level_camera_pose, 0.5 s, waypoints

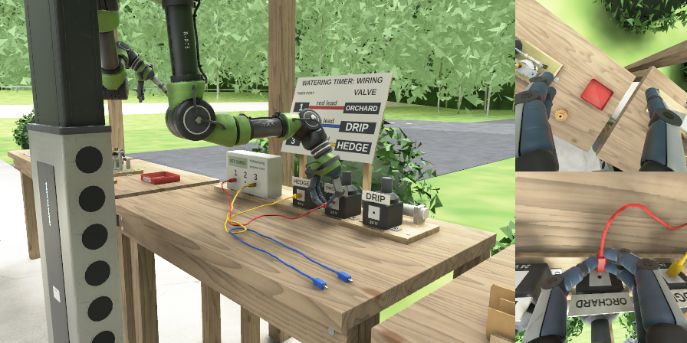R 198 301 1189, 4 98 19, -76 -9 64, 7, tips 0 -12 144, 12 11 146, -12 11 147. L -475 -13 1947, 26 88 39, 93 -12 -35, 126, tips 0 75 145, 12 -74 147, -12 -74 147. Base. Camera 373, 0 17 98, 100 1 0
R550575547504598519424491564007t500500500i500500500m500500500 L381497737526588539593488465126t500500500i500500500m500500500 B500500500

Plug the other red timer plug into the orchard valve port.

R553575550505598519423491564000t500515493i500487494m500485494
